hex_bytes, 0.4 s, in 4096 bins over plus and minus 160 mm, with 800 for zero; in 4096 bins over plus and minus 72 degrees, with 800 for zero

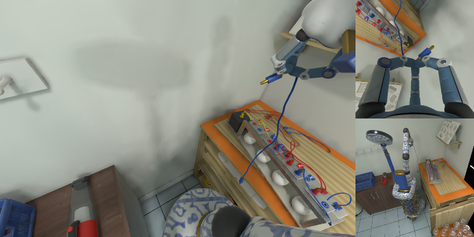R 229 142 275, 6 92 38, -65 -25 71, 0, tips 0 -6 134, 5 4 133, -7 5 135. Base. Head -3 46. Camera 1597, 0 72 70, 100 0 0

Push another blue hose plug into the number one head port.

800800800800800800FF88008008008008008008008008008007FE7EE800800
